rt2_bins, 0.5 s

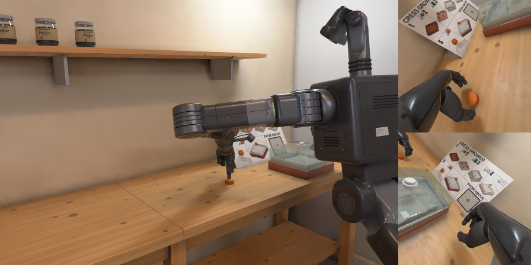R 559 -337 833, -2 18 -98, 76 64 10, 8, tips 15 30 124, 15 63 125, 6 44 74, -10 40 66, -21 39 60. L 456 242 746, 0 0 -100, -85 52 0, 65, tips 15 -7 124, 24 -86 125, 7 -87 125, -10 -40 66, -21 -39 59. Base. Camera -650 854 1156, 90 -39 -18, -40 -92 -2

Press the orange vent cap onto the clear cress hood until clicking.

0 128 128 128 128 128 128 232 128 128 128 128 128 128 128 128 128 128 128 128 128 128 128 128 128 104 128 128 128 133 128 121 128 128 137 128 128 136 128 128 128 128 128 128 128 128 128 128
